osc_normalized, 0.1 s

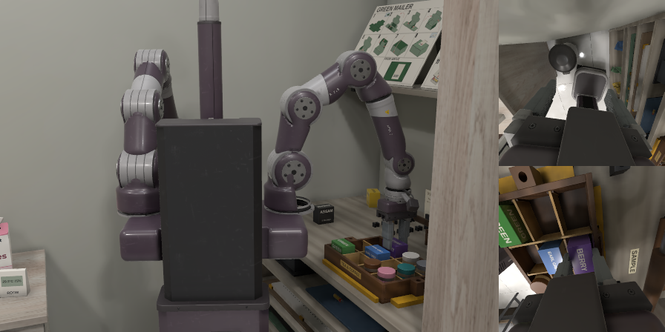R 91 -480 76, 0 0 -100, 34 -94 0, 39. L 430 162 133, 0 0 -100, 0 -100 0, 94. Base. Camera -1270 -67 605, 97 -2 -22, -2 -100 -1

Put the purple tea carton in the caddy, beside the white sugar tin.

[-0.001, 0.000, -0.016, 0.004, 0.001, 0.000, 0.21, 0.000, -0.002, 0.000, 0.000, 0.000, 0.000, -1.00, 0.000, 0.000, 0.000]
